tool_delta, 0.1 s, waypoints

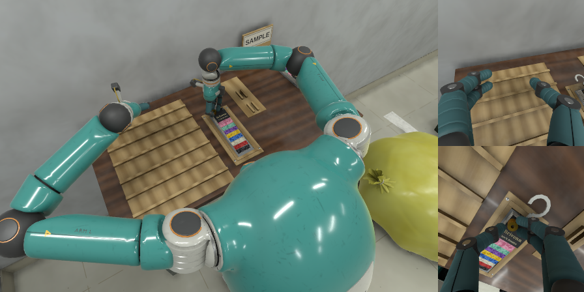R -40 749 673, 1 100 0, 35 -1 94, 17, tips 0 -18 145, 12 16 146, -12 17 146. L -307 625 579, -19 65 74, 97 0 25, 63, tips 0 41 146, 12 -40 147, -12 -40 146. Base. Camera 811, -2 83 56, 100 3 0

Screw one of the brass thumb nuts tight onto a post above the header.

R498501500500500389501t500500500i500500500m500500500 L500500501500500500501t500500500 B500500500
